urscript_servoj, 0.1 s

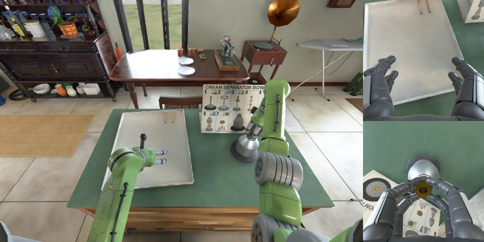R joints 18 22 62 29 59 -147 -86, 585 -361 169, 0 0 -100, -61 79 0, 11, tips 19 -13 145, 18 14 146, -18 13 145, -18 -14 146. L joints -9 -65 88 88 25 -87 116, 478 137 148, 61 -9 -78, -14 -99 0, 116, tips 19 66 147, 18 -66 147, -18 -66 147, -18 66 146. Torso joints 771. Base. Camera 114 -1 740, 70 0 -72, 0 -100 0
servoj([0.3128, 0.3755, 1.0849, 0.5027, 1.0359, -2.5676, -1.5003]) # right
rq_move(234) # right
set_thumb([0.019, -0.013, 0.145]) # right
set_index([0.018, 0.014, 0.146]) # right
set_middle([-0.018, 0.013, 0.145]) # right
set_ring([-0.018, -0.014, 0.146]) # right
servoj([-0.1526, -1.1351, 1.5444, 1.5406, 0.4393, -1.5190, 2.0257]) # left
rq_move(20) # left
set_thumb([0.019, 0.066, 0.147]) # left
set_index([0.018, -0.066, 0.147]) # left
set_middle([-0.018, -0.066, 0.147]) # left
set_ring([-0.018, 0.066, 0.146]) # left
set_torso([0.771])
set_base([0.000, 0.000, 0.0000])

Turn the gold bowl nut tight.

servoj([0.3147, 0.3722, 1.1700, 0.3763, 0.9656, -2.4758, -1.0667]) # right
rq_move(255) # right
set_thumb([0.019, -0.005, 0.142]) # right
set_index([0.018, -0.001, 0.140]) # right
set_middle([-0.018, 0.000, 0.140]) # right
set_ring([-0.018, 0.002, 0.139]) # right
rq_move(19) # left
set_ring([-0.018, 0.066, 0.147]) # left
set_base([0.000, 0.000, 0.0002])
